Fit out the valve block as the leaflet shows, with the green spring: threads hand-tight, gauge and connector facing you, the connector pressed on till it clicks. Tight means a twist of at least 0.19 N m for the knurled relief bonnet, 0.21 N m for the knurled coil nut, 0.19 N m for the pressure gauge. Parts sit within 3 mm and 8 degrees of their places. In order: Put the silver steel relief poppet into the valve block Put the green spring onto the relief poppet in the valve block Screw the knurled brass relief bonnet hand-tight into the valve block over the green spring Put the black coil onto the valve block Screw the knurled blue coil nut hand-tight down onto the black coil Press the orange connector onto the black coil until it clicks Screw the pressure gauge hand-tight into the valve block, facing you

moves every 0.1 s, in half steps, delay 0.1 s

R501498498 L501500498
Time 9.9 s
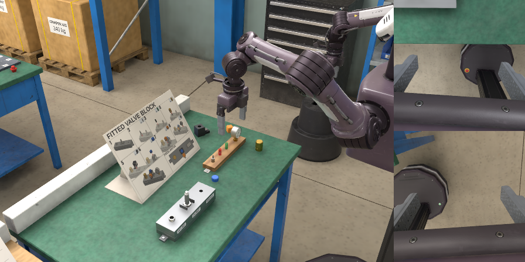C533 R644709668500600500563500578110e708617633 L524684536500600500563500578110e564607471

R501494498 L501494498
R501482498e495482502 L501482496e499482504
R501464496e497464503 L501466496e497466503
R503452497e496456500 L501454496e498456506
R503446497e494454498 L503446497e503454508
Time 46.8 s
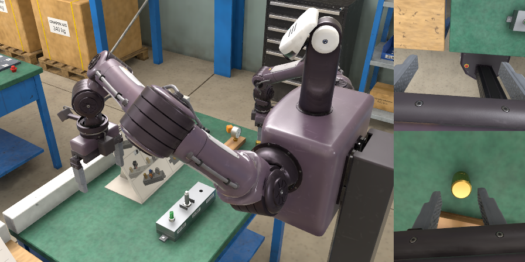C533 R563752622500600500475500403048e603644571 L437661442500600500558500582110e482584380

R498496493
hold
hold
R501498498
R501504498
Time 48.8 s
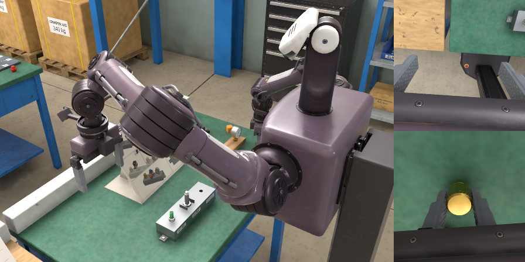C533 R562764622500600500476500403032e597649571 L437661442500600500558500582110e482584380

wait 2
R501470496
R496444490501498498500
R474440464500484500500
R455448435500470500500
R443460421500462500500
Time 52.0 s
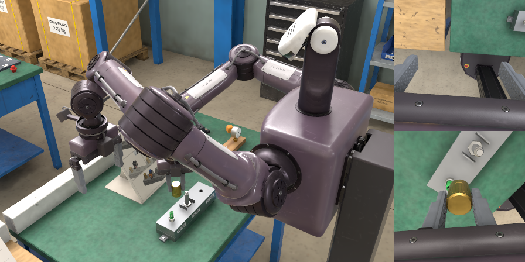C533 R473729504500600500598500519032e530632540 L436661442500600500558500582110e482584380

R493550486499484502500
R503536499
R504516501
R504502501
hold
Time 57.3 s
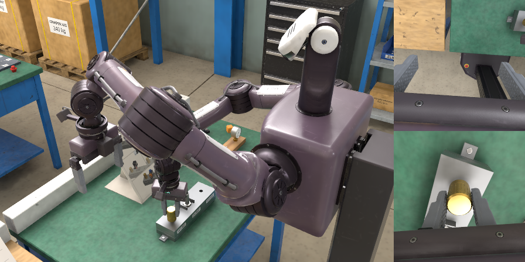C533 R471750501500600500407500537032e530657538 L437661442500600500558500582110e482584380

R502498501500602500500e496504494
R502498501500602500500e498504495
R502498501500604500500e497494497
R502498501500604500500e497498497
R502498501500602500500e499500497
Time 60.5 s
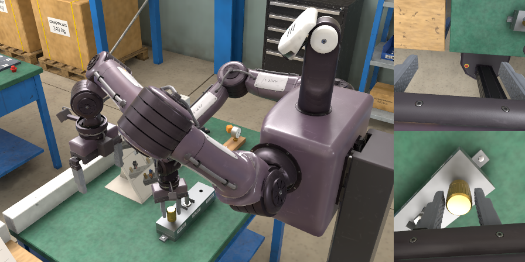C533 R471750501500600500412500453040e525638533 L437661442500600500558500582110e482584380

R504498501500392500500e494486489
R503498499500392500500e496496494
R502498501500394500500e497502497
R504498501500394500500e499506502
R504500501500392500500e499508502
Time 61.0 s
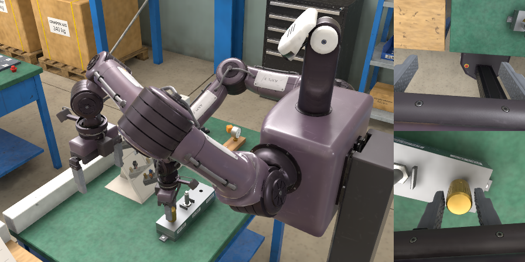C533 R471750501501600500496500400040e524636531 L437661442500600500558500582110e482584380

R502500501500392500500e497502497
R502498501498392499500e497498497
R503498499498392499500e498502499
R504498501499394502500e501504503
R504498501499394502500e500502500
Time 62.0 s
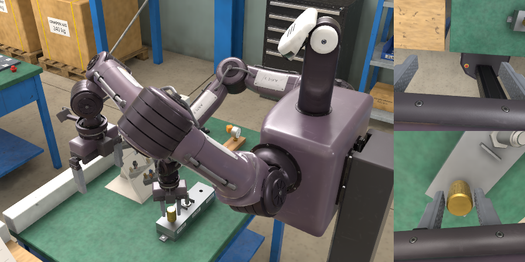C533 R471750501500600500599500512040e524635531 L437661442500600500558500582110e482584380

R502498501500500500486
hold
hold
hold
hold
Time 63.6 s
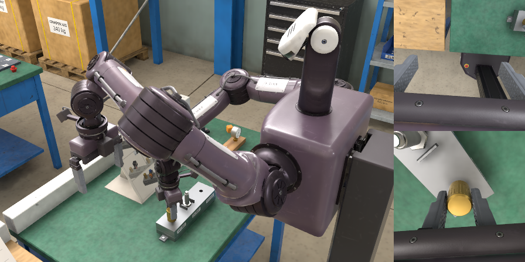C533 R471750501501600500520500402031e528650537 L437661442500600500558500582110e482584380

R500498500500608500500
R499498502501608503500
R501498503502606501500
R501498503502606501500e503508499
R501498503502608501500
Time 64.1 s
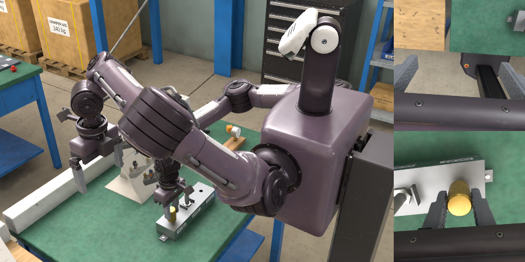C533 R471750501500600500426500433032e530657538 L437661442500600500558500582110e482584380

R501498503502608501500e499498497
R501498503500608500500e497496497
R501498503500608500500e497500497
R503498503502608501500e495498496
R503498503502608501500e497498497
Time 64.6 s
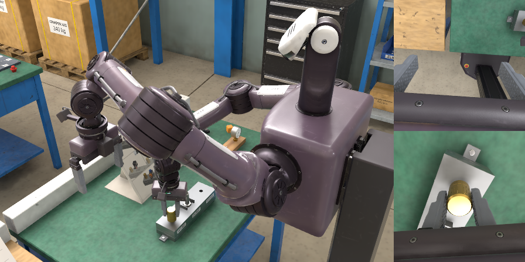C533 R471750501500600499405500530032e531657538 L437661442500600500558500582110e482584380

R503498503500606500500e497498497
R503498503500606500500e496504494
R504498501500608500500e496502494
R504498501500608500500e496504494
R504498501500606500500e499502497
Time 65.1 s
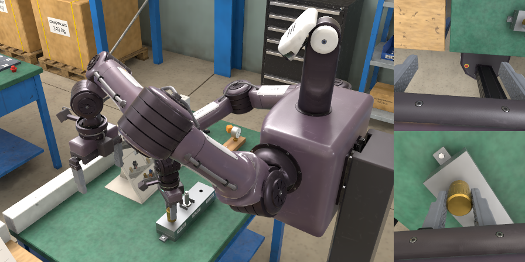C533 R471750501500600500478500597031e531657538 L437661442500600500558500582110e482584380

R504498501500608500500
R504498501500600500500
R504498501500562500500
hold
hold
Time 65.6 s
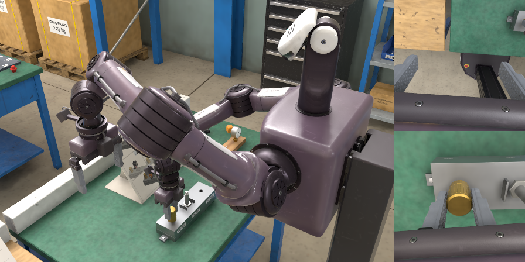C533 R471750501500600500554500584031e532661538 L437661442500600500558500582110e482584380

hold
R504498500500500500514
R504498500500500500509
hold
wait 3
R502498501500476500500e491488494
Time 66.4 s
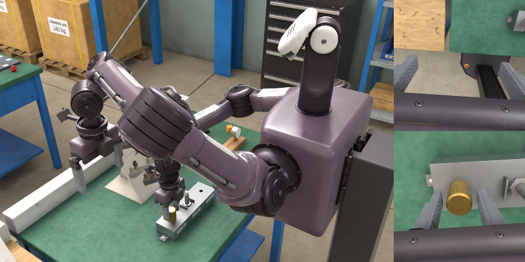C533 R471750501500600500554500584045e532661538 L437661442500600500558500582110e482584380

R502498501500432500500
R502498501500402500500
R502498501500392500500
R502498501500392500500e488470493
R504498500500394500500
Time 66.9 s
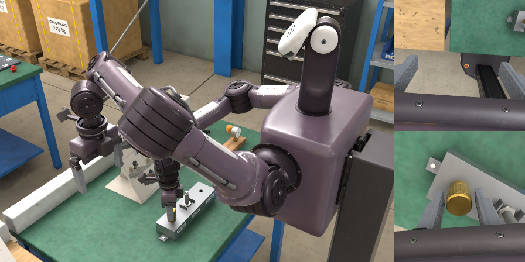C533 R471750501500600500480500598040e529654537 L437661442500600500558500582110e482584380

R504498500500394500500
R504498500500392500500e490472492
R502498501498392499500
R502498501498394499500e488470487
R502498501499394502500
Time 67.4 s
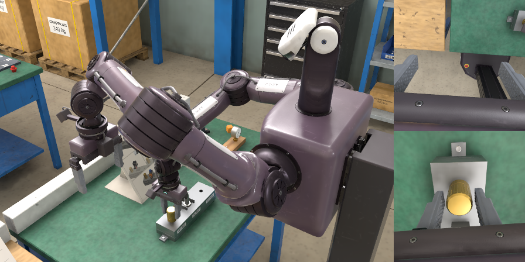C533 R471750501501600500406501533040e527646536 L437661442500600500558500582110e482584380

R504498500499392502500
R504498501500392500500e487466480
R502498501500394500500
R502498501500394500500e491482486
R504498500499392502500e497490492
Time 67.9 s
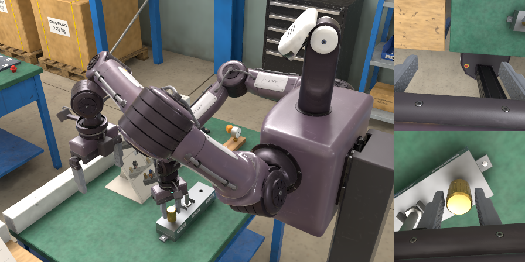C533 R471750501501600500417500444040e525638532 L437661442500600500558500582110e482584380

R504498501499392502500e498492495
R502498501500394500500e497502497
R504498501500394500500e499506497
R502498501500392500500e498506499
R502500501500392500500e497504497
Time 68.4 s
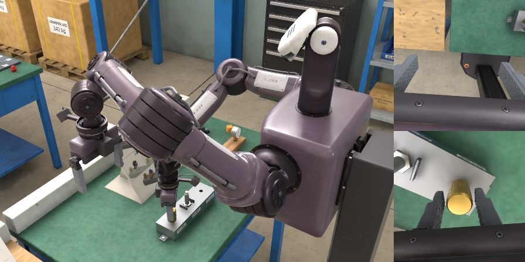C533 R471750502500600500517500401040e524637531 L437661442500600500558500582110e482584380

R502500501500394500500e497502497
R504498500500394500500e498500499
R504498500498392499500e499504497
R502498501500416500500
R502498501500462500500
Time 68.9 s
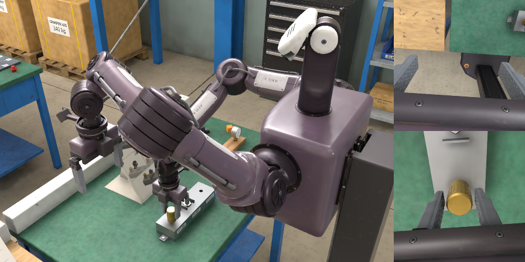C533 R471750501500600500593500462040e524636531 L437661442500600500558500582110e482584380

hold
hold
R504500500499500502485
hold
R504498501500500500500
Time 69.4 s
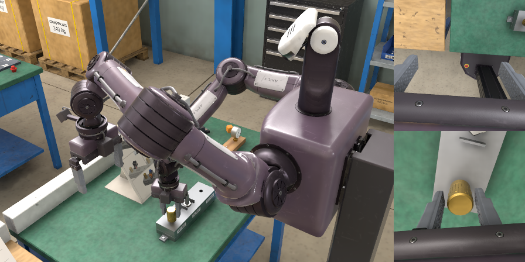C533 R471750501500600500596500471040e524636531 L437661442500600500558500582110e482584380

hold
hold
hold
hold
hold
R503498499500526500500
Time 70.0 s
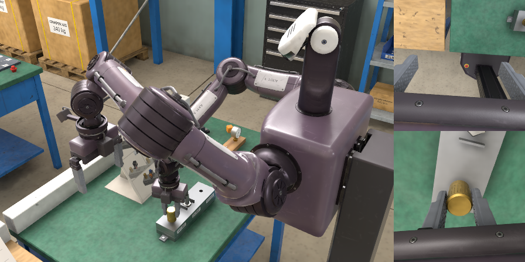C533 R471750502500600500596500471032e524636531 L437661442500600500558500582110e482584380

R503498499500570500500
R503498499500598500500
R502498501500606500500
R500498500500608500500
R500498500500608500500
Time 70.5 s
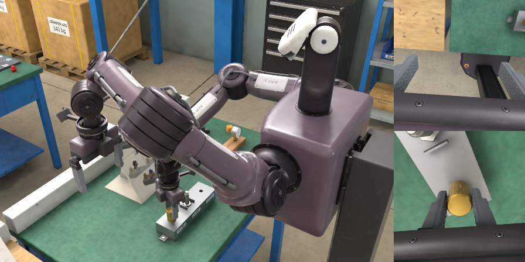C533 R471750501501600500549500413032e526642534 L437661442500600500558500582110e482584380

R500498500499608502500
R500498500499608502500
R499498502500608500500
R499498502502608501500
R501498503502608501500
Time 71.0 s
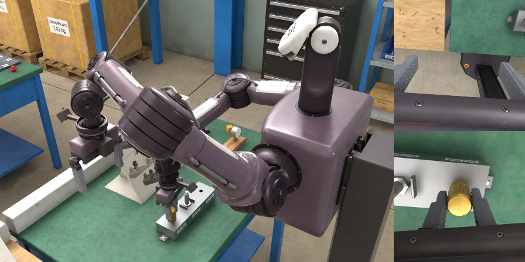C533 R471750501501600500441500419032e529653537 L437661442500600500558500582110e482584380

R501498503502608501500
R501498503502608501500e503520497
R501498503500608500500e498508495
R501498503500608500500e497500497
R503498503502608501500e497500497
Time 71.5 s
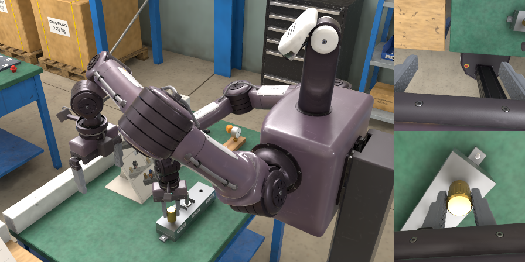C533 R471750501500600499400500510032e531657538 L437661442500600500558500582110e482584380

R503498503502608501500e497498497
R503498503500606500500e499502497
R503498503500606500500e499502497
R503498503500608500500e496504494
R504498501500608500500e494500493
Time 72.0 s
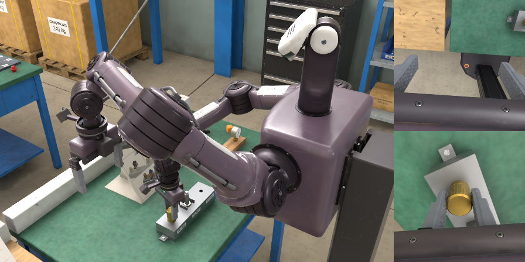C533 R471751501500600500458500591032e531658538 L437661442500600500558500582110e482584380

R504498501500608500500e497498497
R504498501500608500500e499502497
R504498501500608500500
R504498501500582500500
R504498501500538500500
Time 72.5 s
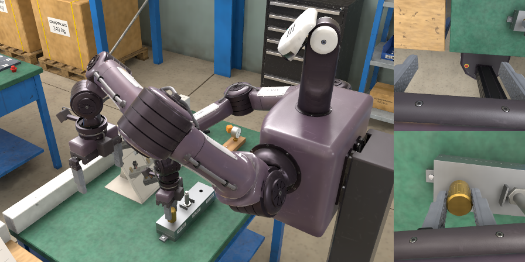C533 R471751501500600500550500586032e532660538 L437661442500600500558500582110e482584380

hold
hold
R504498500500500500514
R504498500500500500508
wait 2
R502498501500492500500
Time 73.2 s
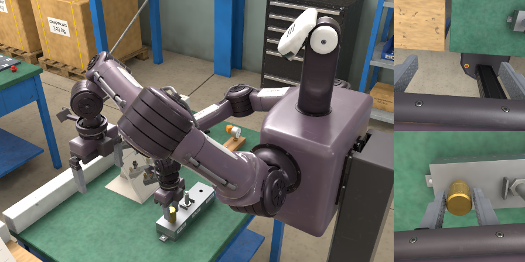C533 R471751502500600500554500584045e532661538 L437661442500600500558500582110e482584380

R502498501500454500500e490484494
R503498499500412500500
R503498499500396500500
R504500501500394500500
R504498501500392500500e488470493
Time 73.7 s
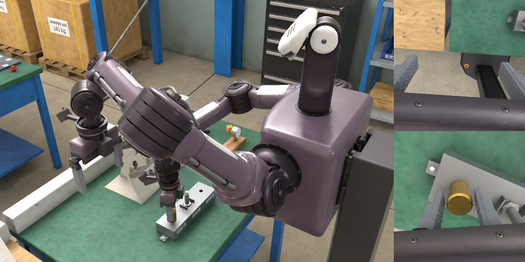C533 R471751501500600500491500600040e530655538 L437661442500600500558500582110e482584380

R504498501500392500500
R503498499500394500500
R503498499500394500500e489470489
R504498500500392500500
R504498501498392499500
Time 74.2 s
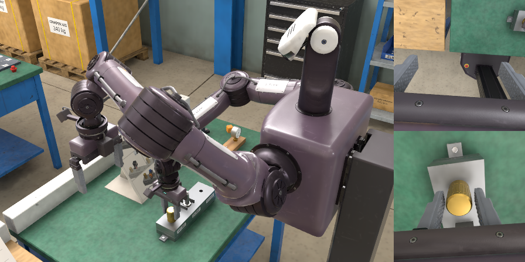C533 R471751501500600500414500552040e528648536 L437661442500600500558500582110e482584380

R502498501498394499500e488468482
R502498501499394502500
R503498499499392502500
R504498500500392500500
R504498501500394500500e493484486
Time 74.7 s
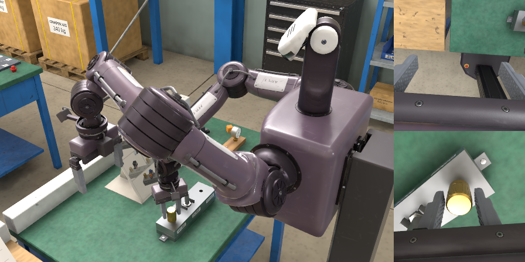C533 R471751501500600500418500443040e524637532 L437661442500600500558500582110e482584380

R504498501500394500500e497500497
R504498501500392500500e498504499
R502500501500392500500e496504499
R502498501499394502500e500504500
R502498501499394502500e499498497
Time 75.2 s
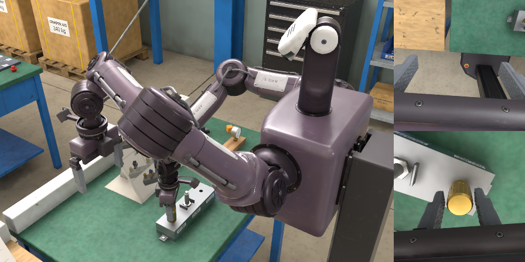C533 R471751502500600500507500400040e524637532 L437661442500600500558500582110e482584380

R504498500500392500500e498500495
R504498500500392500500e499506497
R502498501500394500500e498504499
R502500501500400500500e497502497
R504500501500438500500
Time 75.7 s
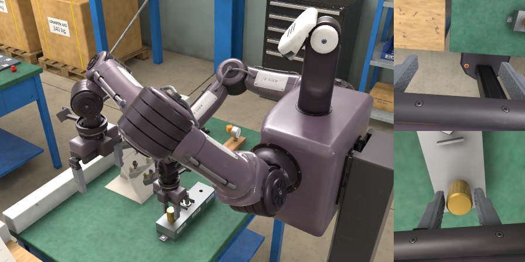C533 R471751501500600500589500454040e524637531 L437661442500600500558500582110e482584380

R504498501500480500500
hold
R503498499500500500486
hold
hold
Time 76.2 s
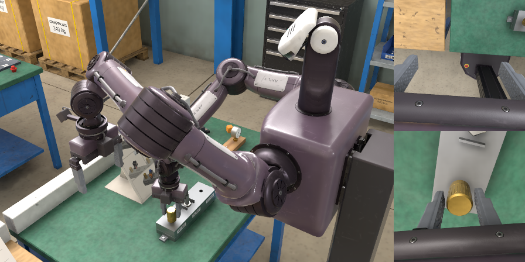C533 R471751501500600500596500471040e524636531 L437661442500600500558500582110e482584380

hold
hold
hold
R502498501500508500500
R502498501500546500500
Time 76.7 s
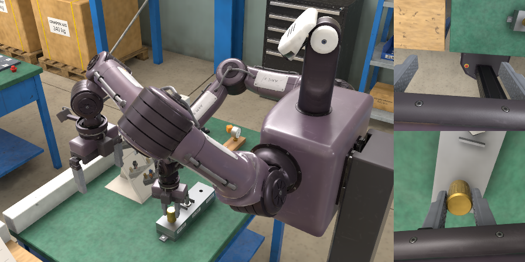C533 R471751501500600500596500471032e524636531 L437661442500600500558500582110e482584380

R502498501500588500500
R502498501500606500500
R502498501500606500500
R502498501499606502500
R502498501499608502500
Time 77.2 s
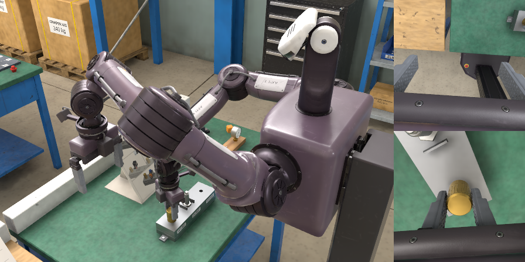C533 R471751501501600500540500408032e527645535 L437661442500600500558500582110e482584380

R502498501500608500500
R502498501500608500500
R502498501500606500500
R502498501500606500500
R502498501502608501500
